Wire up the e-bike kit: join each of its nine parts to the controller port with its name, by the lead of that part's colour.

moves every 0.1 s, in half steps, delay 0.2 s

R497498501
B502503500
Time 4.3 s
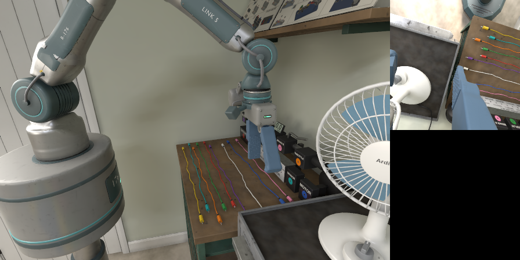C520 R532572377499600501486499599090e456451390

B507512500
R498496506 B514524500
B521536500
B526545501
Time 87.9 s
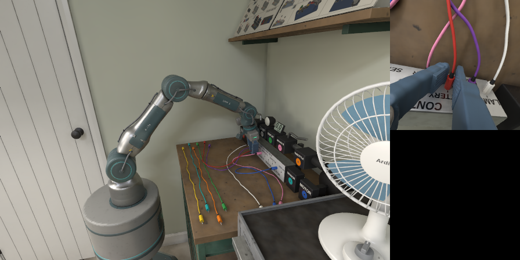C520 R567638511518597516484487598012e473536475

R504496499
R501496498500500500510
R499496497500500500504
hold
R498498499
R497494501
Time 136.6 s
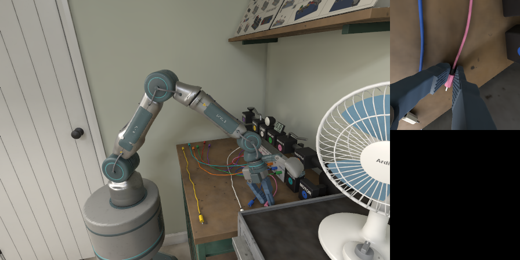C520 R558643414528593476574463444011e465527444

R500396513499474502500
R502376520499462502500
R503370524501450503500
R503382530503440503500
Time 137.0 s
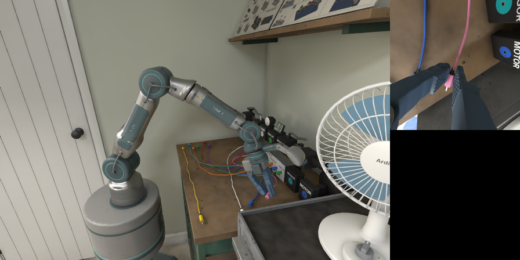C520 R559631415529593479580464451011e458523444

R500402538503434503500
R500432544501432504500
R498456546499430504500
R495480549501430504500
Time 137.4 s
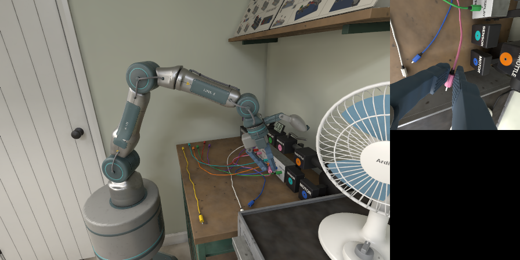C520 R560607421533594493593466487011e449519445

R493492548501430503500
R493498548501432503500
R493500548501432504500
R492498550499430504500
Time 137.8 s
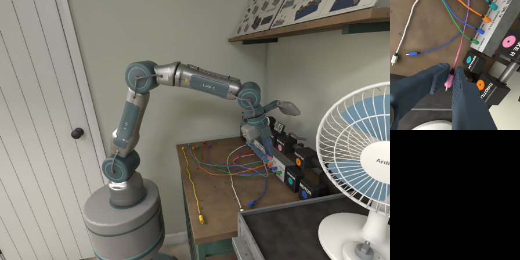C520 R560601431531595509588468534011e449519445

R492498550499430504500
R492496550499430502500
R491498548499432502500
R492498546497432501500
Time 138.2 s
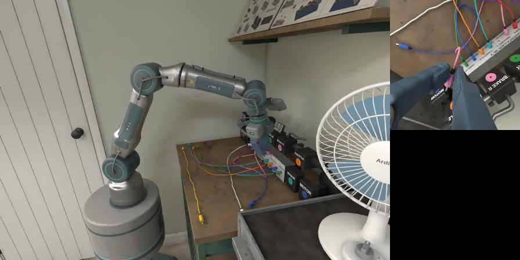C520 R559601441520596521561470573011e454521445

R493498546497432501500
R499500548497432501500
R509506545497436501500
R534516538497454501500
